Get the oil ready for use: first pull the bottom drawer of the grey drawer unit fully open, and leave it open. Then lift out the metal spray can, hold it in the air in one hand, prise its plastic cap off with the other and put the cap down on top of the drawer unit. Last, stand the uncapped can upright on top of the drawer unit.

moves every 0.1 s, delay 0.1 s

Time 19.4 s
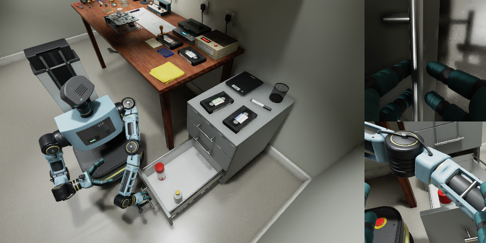C550 R393737358579519558554521419112t519434631i519566631m481566631r481434631e306775367 L440814344547583530434556449016t519512629i519480632m481481632r481510628e426736396

L501500501i500498499m500498500r500506501
Li500501501m500502501
Li500503501
hold
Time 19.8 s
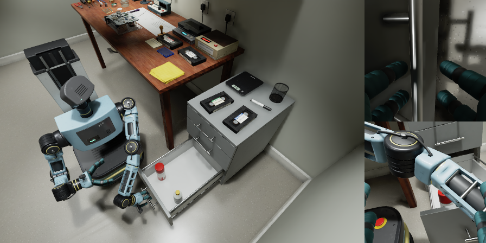C550 R394737358579519558554521419112t519434631i519566631m481566631r481434631e306775367 L440814344547583530434556450032t519523631i519474630m481474630r481522630e426736396

L499497500
L499491498
L498486497
L498484496
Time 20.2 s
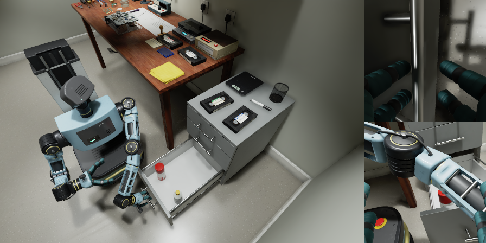C550 R394737358579519558554521419112t519434631i519566631m481566631r481434631e306775367 L440814344547583530434556450030t519523631i519477631m481476631r481523631e426736396

L498486497
hold
L499495500
hold
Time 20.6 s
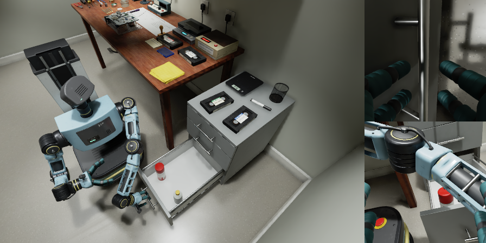C550 R394737358579519558554521419112t519434631i519566631m481566631r481434631e306775367 L439809343547583530434556450029t519523631i519477631m481477631r481523631e427734395

hold
L500499500
hold
hold
hold
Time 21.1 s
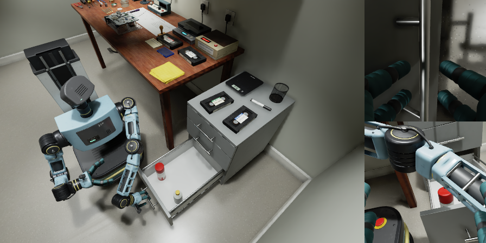C550 R394737358579519558554521419112t519434631i519566631m481566631r481434631e306775367 L439809343547583530434556450029t519523631i519477631m481477631r481523631e427734395

R500498501e500496502 L500497501e499498500
R500494501e500493502 L500494501e499494500
R500489501e500488501 L500489501e499489500
R500484500e500484500 L500484500e499485500
R500479500e500479500 L500479500e499480500
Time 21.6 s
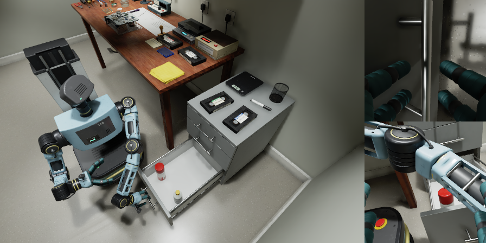C550 R394736358579518558554521419112t519434631i519566631m481566631r481434631e306773368 L439807343547583530434556450029t519523631i519477631m481477631r481523631e427732395

R500474501e500475499 L500474500e500476500
R500470501e501473498 L500470501e503472500
R500467501e502472496 L500467501e505470500
R500469501e501472498 L500469501e503471500
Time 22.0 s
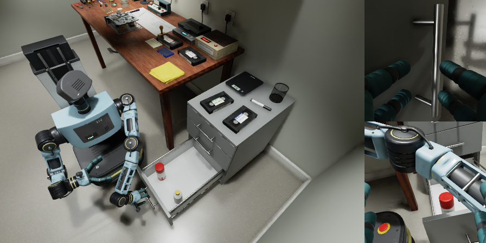C550 R394728358579519558554521419112t519434631i519566631m481566631r481434631e306766367 L439800343547583530434556450029t519523631i519477631m481477631r481523631e428725395

R500470501e501472498 L500470501e501472500
R500472501e500472500 L500472501e500473500
R500472501e500472500 L500471501e500473500
R500472501e500472500 L500471500e500472500
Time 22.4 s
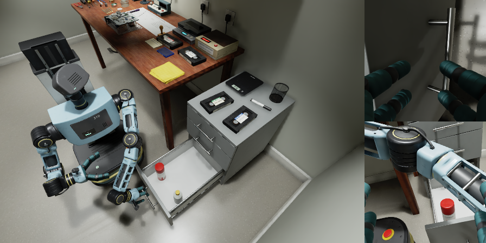C550 R394718358579519558554521419112t519434631i519566631m481566631r481434631e307756367 L439790343547583530434556450029t519523631i519477631m481477631r481523631e429715395

R500472501e500473500 L500472500e499473500
R501473500e500473500 L500474500e499474500
R501472500e501473500 L500473501e500474500
R500473501e500473500 L500473501e499474500
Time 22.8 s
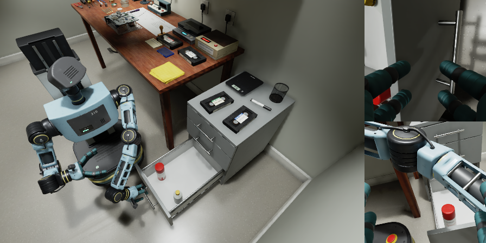C550 R394709358579519558554521419112t519434631i519566631m481566631r481434631e307748366 L439781343547583530434556450029t519523631i519477631m481477631r481523631e429706395

R500473501e500473501 L500473501e500474500
R500474501e500473501 L500473501e499474500
R500472501e500473500 L500472501e500473500
R500472501e500473500 L500472501e500473500
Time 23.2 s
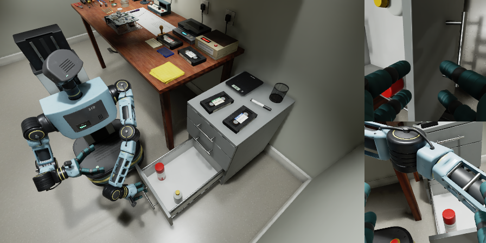C550 R394701358579519558554521419112t519434631i519566631m481566631r481434631e307739367 L439772343547583530434556450029t519523631i519477631m481477631r481523631e429698395

R500472501e500473500 L501472500e499473500
R500473501e500473501 L500473500e499474500
R500472501e500473500 L500472501e500473500
R500473501e500473500 L500473501e499473500
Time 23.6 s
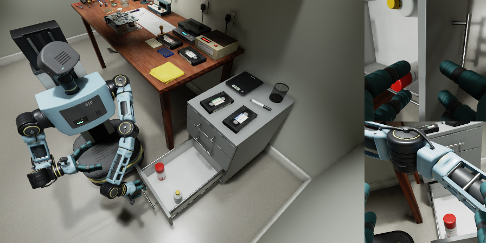C550 R394692358579519558554521419112t519434631i519566631m481566631r481434631e307730367 L439763343547583530434556450029t519523631i519477631m481477631r481523631e429689395

R500472501e500473499 L500472501e500473500
R500474501e500473500 L500473501e499474500
R500473501e500473500 L500472501e500473500
R500473501e501473500 L500473501e499473500
